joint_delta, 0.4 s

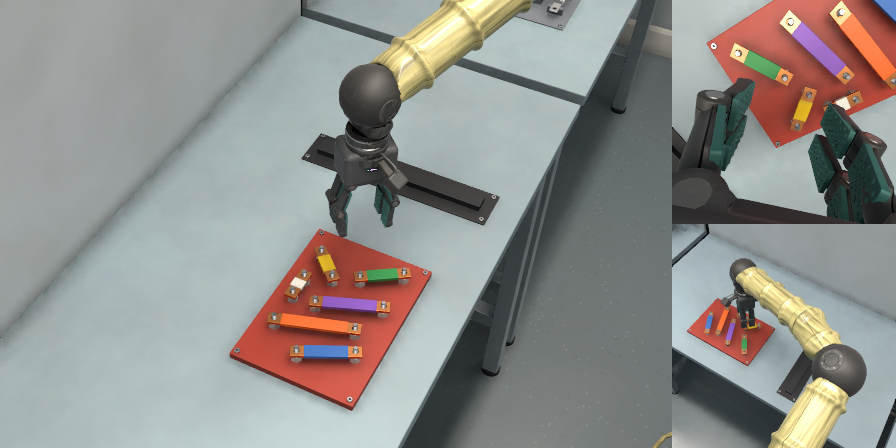R joints 106 0 67 78 -69 -72 -71, 756 234 165, 1 0 -100, 62 79 0, 60. Torso joints 708. Base. Camera 204 1202 1289, 37 -59 -72, -83 -55 3

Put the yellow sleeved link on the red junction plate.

R508504504511508494504500 B500500500
